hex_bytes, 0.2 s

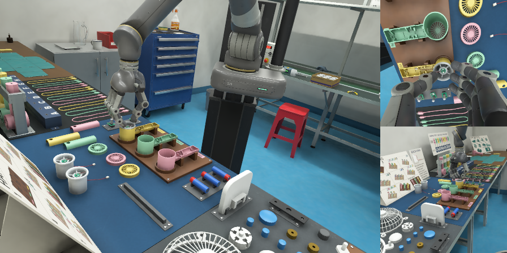R -174 404 892, 0 100 0, -83 0 -56, 27, tips 0 -26 175, 30 25 178, 0 25 178, -30 25 178. Base. Camera 502, 5 42 91, 99 -12 0

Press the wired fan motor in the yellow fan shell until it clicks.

800800800800800800CD5800800800800800800800800800800800800800800800
